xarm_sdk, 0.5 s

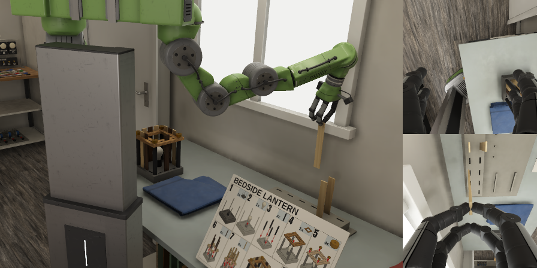R 420 -624 396, 16 20 -97, -83 55 -2, 0, tips 18 -5 146, 18 9 146, -18 6 146, -18 -4 146. L 469 420 342, 0 0 -100, 75 -66 0, 126, tips 18 74 147, 18 -74 147, -18 -74 147, -18 74 147. Base. Camera -1037 -604 826, 90 26 -34, 29 -95 4
right.set_servo_cartesian([419.9, -624.1, 395.5, -178.6, 15.1, -123.1])
right.set_gripper_position(0)
right.move_thumb(18.4, -5.5, 145.8)
right.move_index(18.4, 8.9, 145.9)
right.move_middle(-18.4, 5.7, 145.6)
right.move_ring(-18.4, -3.7, 145.7)
left.set_servo_cartesian([469.4, 419.6, 342.0, 179.9, 0.3, 48.8])
left.set_gripper_position(850)
left.move_thumb(18.4, 74.0, 146.6)
left.move_index(18.4, -74.1, 146.5)
left.move_middle(-18.4, -74.1, 146.5)
left.move_ring(-18.4, 74.1, 146.5)
base.move(0.0, 0.0, 0.0)

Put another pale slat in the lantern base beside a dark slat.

right.set_servo_cartesian([485.1, -498.8, 412.6, -179.2, 15.0, -122.7])
right.move_thumb(18.4, 19.5, 130.2)
right.move_index(18.4, -27.2, 122.1)
right.move_middle(-18.4, -27.7, 122.2)
right.move_ring(-18.4, 30.5, 120.7)
left.set_servo_cartesian([469.9, 421.0, 341.3, 179.8, 0.3, 48.8])
